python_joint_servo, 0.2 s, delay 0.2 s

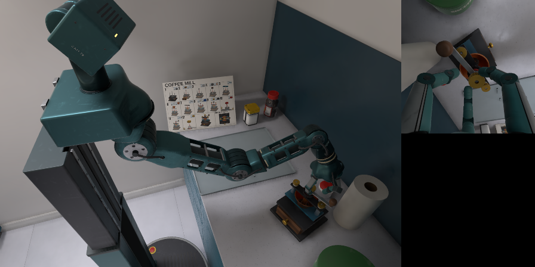R joints 2 52 65 -25 -84 -145, 673 -75 220, 0 -1 -100, -74 67 -1, 41, tips 0 -29 152, 28 16 154, -23 13 152. Torso joints 810. Base. Camera 181 -501 991, 11 72 -68, 98 -19 -4
arm.servo_j([0.043, 0.911, 1.131, -0.433, -1.475, -2.532])
arm.gripper.move(0.041)
arm.move_thumb(0.000, -0.029, 0.152)
arm.move_index(0.028, 0.016, 0.154)
arm.move_middle(-0.023, 0.013, 0.152)
torso.move(0.810)
base.move(0.000, 0.000, 0.000)

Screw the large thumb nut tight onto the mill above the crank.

arm.servo_j([0.001, 0.909, 1.132, -0.451, -1.493, -2.494])
arm.gripper.move(0.030)
arm.move_thumb(0.000, -0.028, 0.152)
arm.move_index(0.023, 0.013, 0.151)
arm.move_middle(-0.025, 0.015, 0.153)
base.move(0.000, 0.000, 0.001)
